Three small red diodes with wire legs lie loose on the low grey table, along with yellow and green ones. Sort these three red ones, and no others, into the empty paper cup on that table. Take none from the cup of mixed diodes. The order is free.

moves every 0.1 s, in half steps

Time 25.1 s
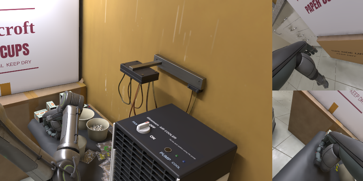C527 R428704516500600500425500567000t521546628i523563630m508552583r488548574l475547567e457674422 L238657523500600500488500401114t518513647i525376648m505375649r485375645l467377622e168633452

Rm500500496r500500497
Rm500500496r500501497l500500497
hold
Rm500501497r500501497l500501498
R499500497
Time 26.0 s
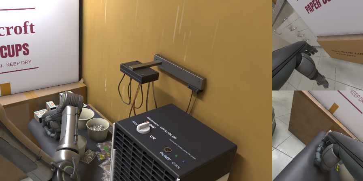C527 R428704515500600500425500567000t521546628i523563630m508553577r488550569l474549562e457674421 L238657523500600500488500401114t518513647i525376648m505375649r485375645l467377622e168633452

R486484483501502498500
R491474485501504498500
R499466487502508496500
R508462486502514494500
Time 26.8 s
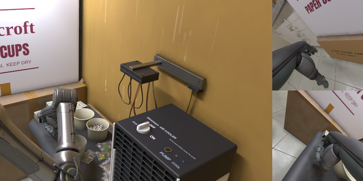C527 R429695510507600502436503577000t521546628i523563630m508553577r488551569l474549562e462671415 L238657523500600500488500401114t518513647i525376648m505375649r485375645l467377622e168633452

R532472472507542479500
R532474472507544479500
R532478472508544477500
R532480472508546477500
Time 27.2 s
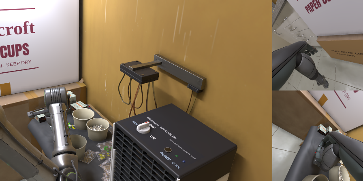C527 R435691505519598503456506590000t521546628i523563630m508553577r488551569l474549562e462671410 L238657523500600500488500401114t518513647i525376648m505375649r485375645l467377622e168633452

R531482474508546477500
R531484474508546477500
R528486475508544477500
R528486475508544475500
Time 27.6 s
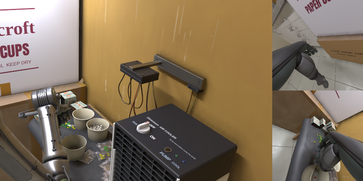C527 R440688501531595501480505598000t521546628i523563630m508553577r488551569l474549562e456676407 L238657523500600500488500401114t518513647i525376648m505375649r485375645l467377622e168633452

R527488477507544475500
R527488477507546475500
R526490476506546476500
R526492476506546476500
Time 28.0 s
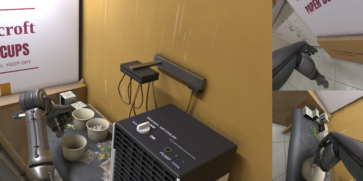C527 R445686498541591497502502600000t521546628i523563630m508553577r488551569l474549562e443684408 L238657523500600500488500401114t518513647i525376648m505375649r485375645l467377622e168633452

R526494476506546476500
R526496476504546476500
R525496478505544474500
R525498478505544474500
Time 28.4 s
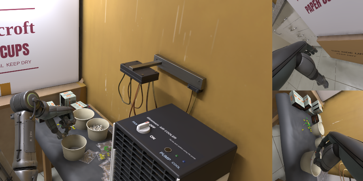C527 R450685494551585488530496595000t521546628i523563630m508553577r488551569l474549562e428690410 L238657523500600500488500401114t518513647i525376648m505375649r485375645l467377622e168633452

R524500480505544474500
R521502481506540476500
R518504484504536480500
R517506486503530482500
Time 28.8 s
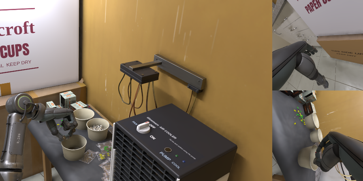C527 R453684491556580480548489587000t521546628i523563630m508553577r488551569l474549562e413694412 L238657523500600500488500401114t518513647i525376648m505375649r485375645l467377622e168633452

R514508488502526486500
R510510491501518487500
R507510494501512492500
R503510497
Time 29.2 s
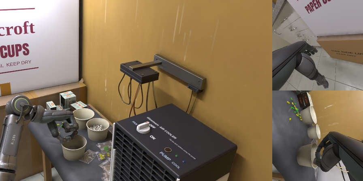C527 R456686489559576473558483579000t521546628i523563630m508553577r488551569l474549562e407695412 L238657523500600500488500401114t518513647i525376648m505375649r485375645l467377622e168633452

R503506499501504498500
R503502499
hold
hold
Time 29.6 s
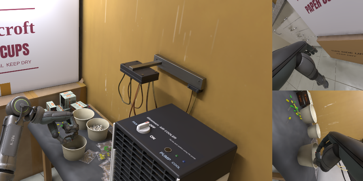C527 R456686489559575472560482578000t521546628i523563630m508553577r488551569l474549562e406695412 L238657523500600500488500401114t518513647i525376648m505375649r485375645l467377622e168633452

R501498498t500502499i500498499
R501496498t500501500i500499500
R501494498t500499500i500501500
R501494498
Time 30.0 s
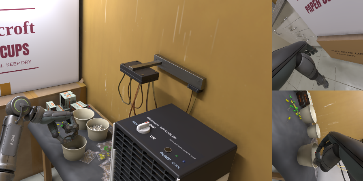C527 R456686488559575472560482578000t521546628i523563630m508553577r488551569l474549562e406695413 L238657523500600500488500401114t518513647i525376648m505375649r485375645l467377622e168633452

Rt500498500i500502500
Rt500495500i499506500m500499505r500498503l500499504
R502498501t500493500i499508500m500500507r500498505
Rt500495500i499507500m500500507r500500505
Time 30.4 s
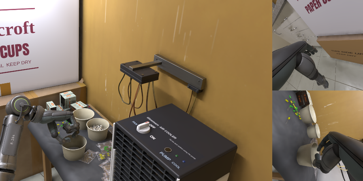C527 R456686489559575472560482578004t521540628i522571630m508552583r488549572l474548566e406695413 L238657523500600500488500401114t518513647i525376648m505375649r485375645l467377622e168633452

Rm500500506r500500504l501500502
Rm500499504l501500502
R500496500m500500502r500500502
R504484506505500498500m500500502r500500502l500500502
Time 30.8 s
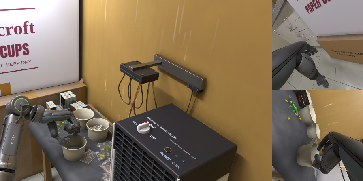C527 R456685489559575472560482578006t521538628i521573630m508552587r488549576l474547568e406695413 L238657523500600500488500401114t518513647i525376648m505375649r485375645l467377622e168633452

R510472517509500495500r500500502l500500502
R521464537518500493500t500501500
R529460558528500490500r500499501l501500501
R538464579536502492500r500499501
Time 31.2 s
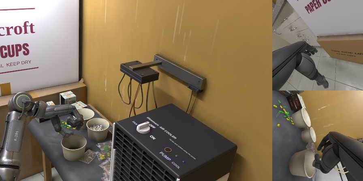C527 R459680495562575479559472576005t521539628i521573630m508552588r488549578l474547570e410694416 L238657523500600500488500401114t518513647i525376648m505375649r485375645l467377622e168633452

R541470592542504494500l501499501
R542476599546508500500
R540482600545512506500
R534486598545518513500
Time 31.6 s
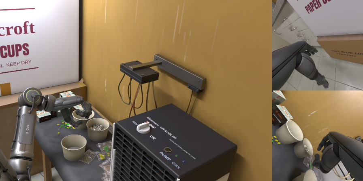C527 R466677512562579494563456564005t521539628i521573630m508552589r488548578l475546571e419692424 L238657523500600500488500401114t518513647i525376648m505375649r485375645l467377622e168633452

R529490595540522517500
R524494591536524522500
R520498585533526525500
R515500581528528527500
